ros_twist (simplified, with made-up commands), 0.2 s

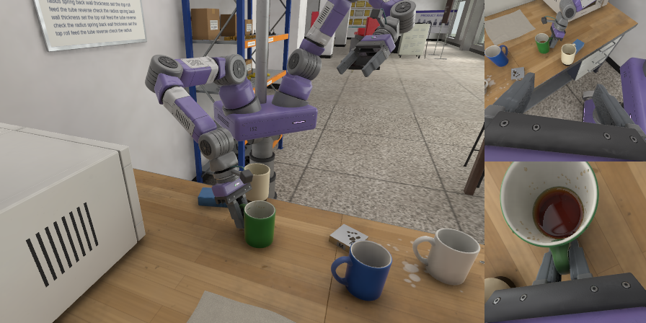R 545 -326 31, 36 19 -91, 45 -89 0, 18. L 421 87 385, 7 -77 -63, -100 -2 -8, 94. Camera 1128 -570 522, -83 34 -44, 38 92 0

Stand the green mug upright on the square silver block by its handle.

right_twist: {linear: {x: 0.001, y: 0.000, z: 0.025}, angular: {x: 0.00, y: 0.00, z: 0.00}}
right_gripper: {position: 0.000}
left_twist: {linear: {x: 0.000, y: 0.000, z: 0.000}, angular: {x: 0.00, y: 0.00, z: 0.00}}
left_gripper: {position: 0.094}
